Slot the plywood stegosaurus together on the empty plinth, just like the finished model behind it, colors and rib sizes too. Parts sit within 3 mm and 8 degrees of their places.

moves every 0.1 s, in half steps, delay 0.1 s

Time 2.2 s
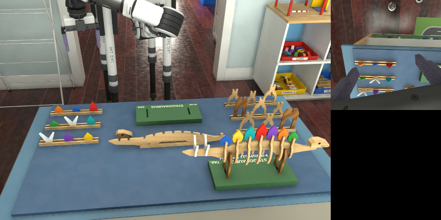C536 R416622518500600500594500534110e500588495

hold
R500496500
R500486500e500486500
R500470500e500470500
R500456500e500458500
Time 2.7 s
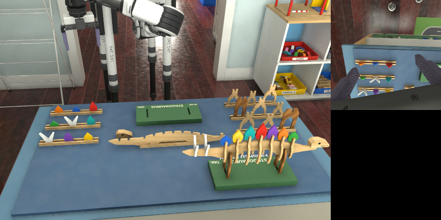C536 R416619518500600500594500534110e500585495

R500448500e499452502
R500450500e499454502
R500458500e500460500
R500462500e500462500
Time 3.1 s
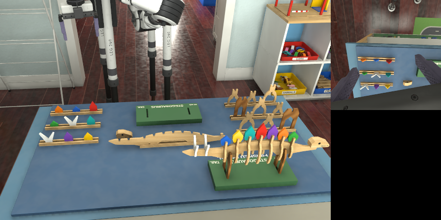C536 R416609518500600500594500534110e500576496

R500464500e500462500
R500462500e500462500
R500462500e500462500
R500462500e500462500
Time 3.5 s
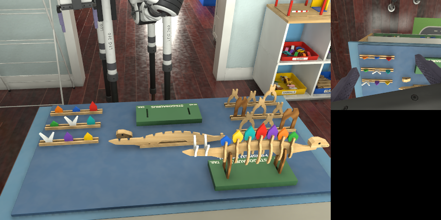C536 R416601518500600500594500534110e500568496

R500464500e500462500
R500464500e500462500
R500464500e501462498
R500470500e501464496
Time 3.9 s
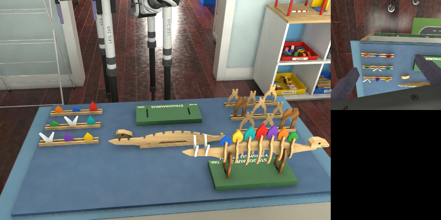C536 R416593518500600500594500534110e500560495

R500484500e501478498
hold
hold
R500498500
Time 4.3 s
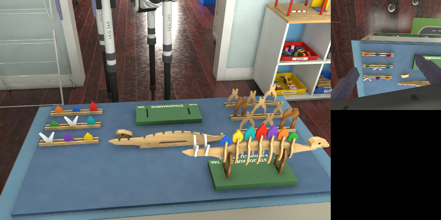C536 R416591518500600500594500534110e500557495

hold
hold
B500503497
B500509490
B501517481
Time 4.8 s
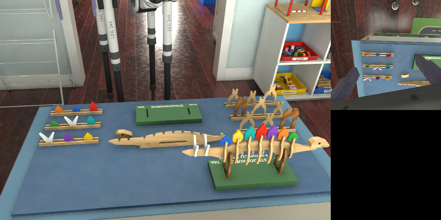C536 R416591518500600500594500533110e500557495

B501525473
B502532466
B502536461
B503538458
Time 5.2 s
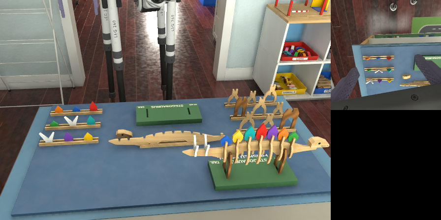C536 R417591525500600500597500525110e499557495

B502538458
B502537460
B502534464
B502528469
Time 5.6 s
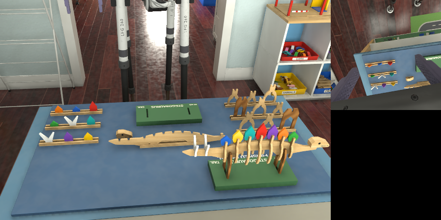C536 R420591535500600500599500513110e498557495

B501521477
B501513486
B500505494
hold
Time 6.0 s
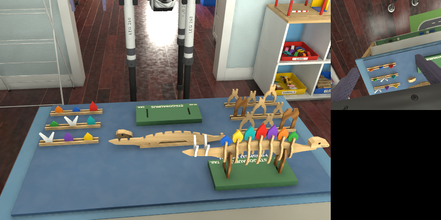C536 R422591539500600500600500507110e497557495

hold
hold
hold
hold
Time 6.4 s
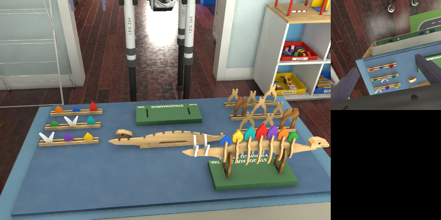C536 R422591539500600500600500507110e497557495

hold
R497510486500494500460
R495522468500486500460
R490536446500478500460
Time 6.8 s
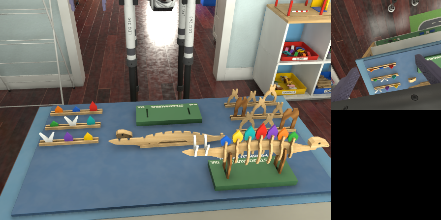C536 R421592537500600500599500510110e498558494

R489546431500470500500
R487552427500466500460
R487550427498464500460
R487548431498464500460
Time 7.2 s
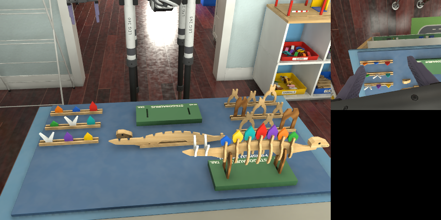C536 R419602523500600500595499532070e503562493

R489548433500462502460
R489548433500462502460
R489546435498464500471
R489544437498464500500
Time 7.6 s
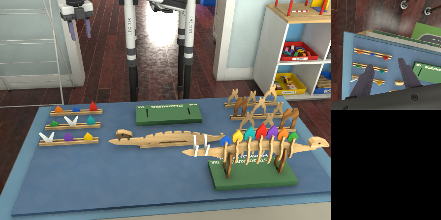C536 R416612509500600500582500557033e505566492

R489544439500464500500
R489546439500464500500
R489548439498464500500
R488548441498464500500
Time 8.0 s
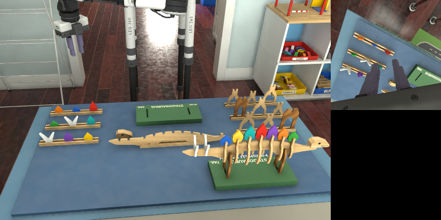C536 R414622496501600501564499576026e504570491

R490548442498464502500
R490550442500464502500
R490554444500464500500
R490558446498464500500
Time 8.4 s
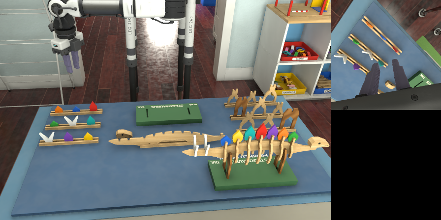C536 R411632483500600501542499591026e501575490

R490560448498464500500
R490566448498462500500
R490572452500462500500
R492578460500466502500
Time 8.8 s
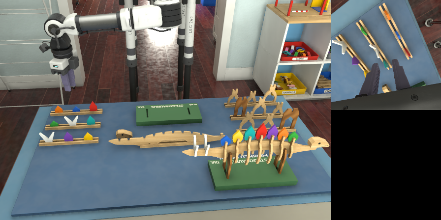C536 R409644473500600500519500598026e498580489

R495578468498468502500
R497566480498474500500
R498548490500484500500
R500526498500492500500
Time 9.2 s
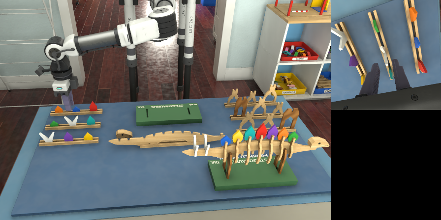C536 R408661466500600500494500600026e495589488

hold
hold
hold
R498516498
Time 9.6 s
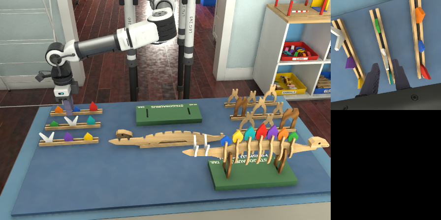C536 R408663466500600500492500600026e495590488

R496534498
R496546500500500502500
R498546502
R500544502
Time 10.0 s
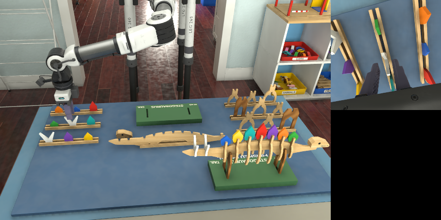C536 R407670466499600500492500600026e494594488

R500536500
R500522500
hold
hold
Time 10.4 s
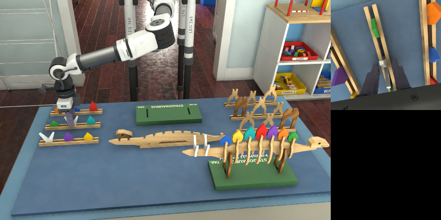C536 R407676466499600500492500600026e493597488

R500498500500500500474
hold
hold
hold
hold
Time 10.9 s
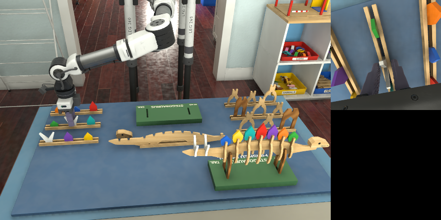C536 R407676466499600500492500600009e493597488

hold
hold
hold
R500484500
R502470500
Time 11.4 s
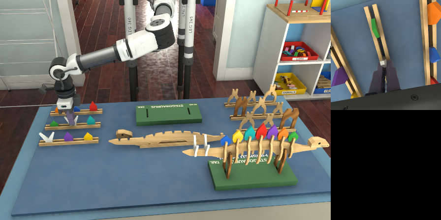C536 R407675466499600500492500600005e493596488

R514466493500510500500
R531474485500522500500
R543480480500530500500
R549482476502534498500
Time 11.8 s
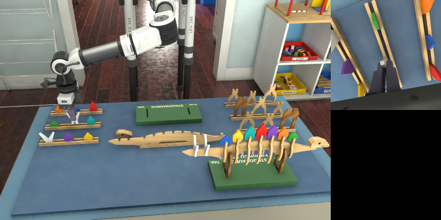C536 R411670464499600500502500600005e496593488

R551484476502536498500
R549486476500538500500
R547488478500538500500
R547490478500538500500
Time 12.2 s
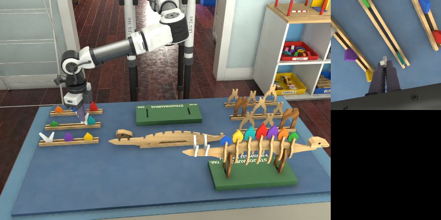C536 R423666458500600501532500595005e507591489

R545490478500538500500
R545490478500536500500
R545492478500536500500
R545492480500538500500
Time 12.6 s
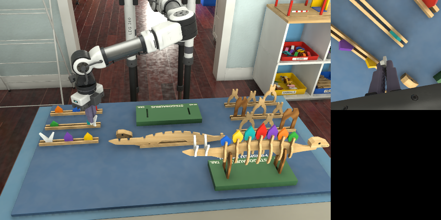C536 R433664453499600500556500583005e514589490

R543492480500538500500
R543492480500538498500
R545492478500538498500
R545492478500538500500e530502509
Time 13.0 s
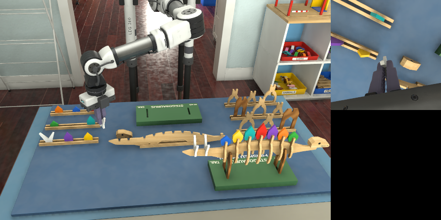C536 R442662449500600500577500563005e520588492

R547492478500536500500e534506511
R547494478500536500500e532504511
R547494476500538500500
R549498476500538500500
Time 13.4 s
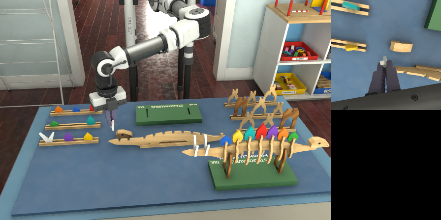C536 R452661444499600500592500540005e527589494

R551502476500538500500
R553506476500536500500
R543514480500532500500
R531520485500524500500
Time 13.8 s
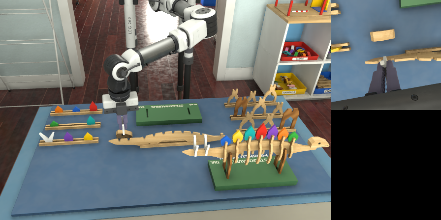C536 R462662439499600500599501515005e532590496

R516514493500514498500
hold
hold
R498500500
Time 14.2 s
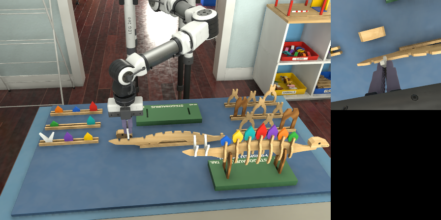C536 R464664438500600501600500509005e532591497

hold
hold
R500506498500500502500
R500512498
R500516498
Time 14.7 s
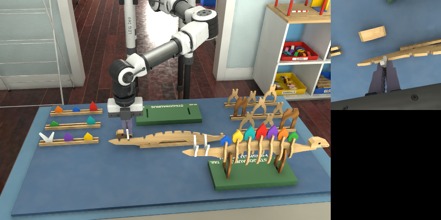C536 R464665438499600500600501509005e532591497

R498516500
R496514500500500494500
R496510500500500490500
R494510500501500486500
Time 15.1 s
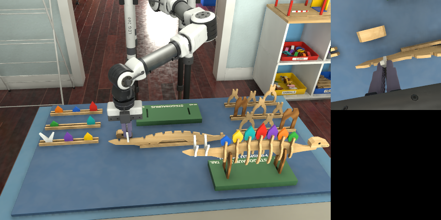C536 R464668438503600501600497509005e530592495

R494512498501500482500
R494514498501500482500
R496514500501500484500
R498514500500500490500
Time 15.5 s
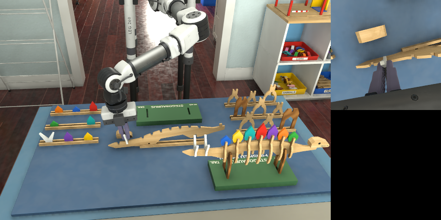C536 R462670438515599501598485509005e522591492

R502516500
R502518500
R502518500
hold
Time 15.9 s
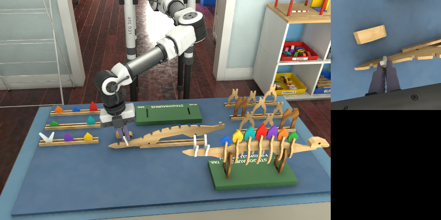C536 R463672438517599501598483509005e521592492

R500512500
hold
hold
R500500502500500504500
R500494502500500510500
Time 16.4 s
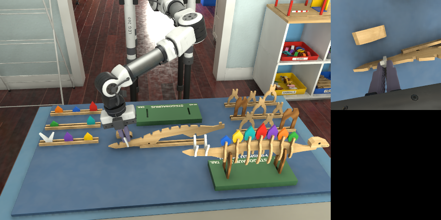C536 R463673438517599501598483509005e521593492

R502492502499500516500
R504490502499500518500
R506492502499500518500
R506492500499500518500
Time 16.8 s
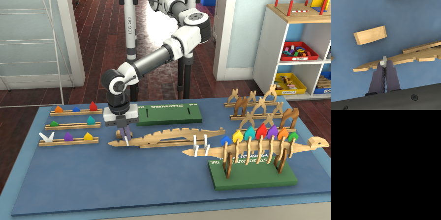C536 R463671438506600501599494509005e529593495

R504494500499500512500
hold
hold
hold
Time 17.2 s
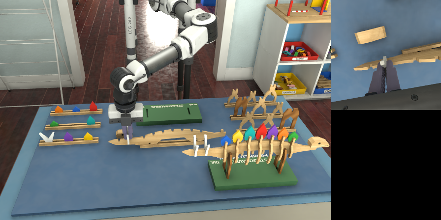C536 R464671438499600500600501509005e532594496

R498504498500500492500
R496508498501500484500
R492512498501500476500
R492514500503500474500
